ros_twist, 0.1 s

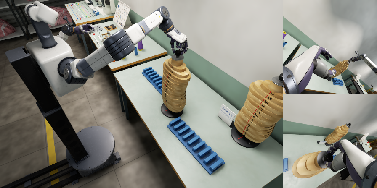R 587 -460 497, 0 0 -100, 55 -83 0, 26, tips 15 25 124, 24 66 125, 7 68 125, -10 43 56, -22 42 51. L 396 252 476, 0 -100 1, -100 0 -8, 44, tips 15 -17 125, 23 -76 126, 6 -77 125, -10 -40 66, -21 -39 59. Base. Camera -110 -998 998, 44 58 -69, 76 -65 -6

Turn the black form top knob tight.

right_twist: {linear: {x: -0.006, y: -0.001, z: 0.000}, angular: {x: -0.01, y: -0.02, z: -1.87}}
right_gripper: {position: 0.011}
right_thumb: {thumb_x: 0.000, thumb_y: 0.000, thumb_z: 0.000}
right_index: {index_x: 0.000, index_y: 0.000, index_z: 0.000}
right_middle: {middle_x: 0.000, middle_y: 0.000, middle_z: 0.000}
right_ring: {ring_x: 0.000, ring_y: 0.000, ring_z: 0.000}
right_little: {little_x: 0.000, little_y: 0.000, little_z: 0.000}
left_twist: {linear: {x: 0.000, y: 0.000, z: 0.000}, angular: {x: 0.00, y: 0.00, z: 0.00}}
left_gripper: {position: 0.045}
left_thumb: {thumb_x: 0.000, thumb_y: 0.000, thumb_z: 0.000}
left_index: {index_x: 0.000, index_y: 0.000, index_z: 0.000}
left_middle: {middle_x: 0.000, middle_y: 0.000, middle_z: 0.000}
left_ring: {ring_x: 0.000, ring_y: 0.000, ring_z: 0.000}
left_little: {little_x: 0.000, little_y: 0.000, little_z: 0.000}
cmd_vel: {linear: {x: 0.000, y: 0.000}, angular: {z: 0.00}}
